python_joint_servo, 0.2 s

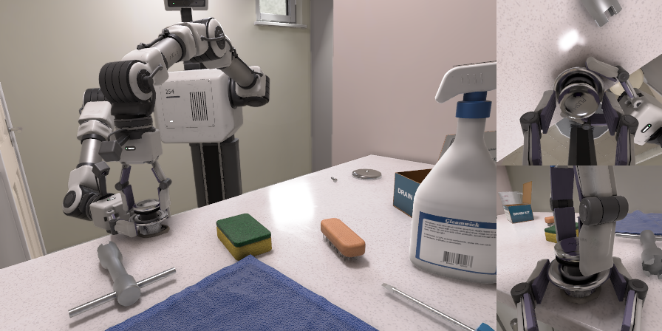R joints 94 -20 50 120 -66 37, 721 161 25, 31 95 0, 95 -31 0, 71. L joints 116 -8 49 4 -66 -167, 721 160 61, 0 0 -100, 12 -99 0, 59. Torso joints 641. Camera 1187 478 262, -94 -23 -26, -22 97 -6
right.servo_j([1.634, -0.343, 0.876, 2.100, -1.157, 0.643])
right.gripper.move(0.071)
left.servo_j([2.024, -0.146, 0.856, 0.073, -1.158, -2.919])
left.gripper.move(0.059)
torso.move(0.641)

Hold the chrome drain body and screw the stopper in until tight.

right.servo_j([1.634, -0.344, 0.877, 2.101, -1.158, 0.643])
right.gripper.move(0.061)
left.servo_j([2.026, -0.146, 0.861, 0.073, -1.155, -2.536])
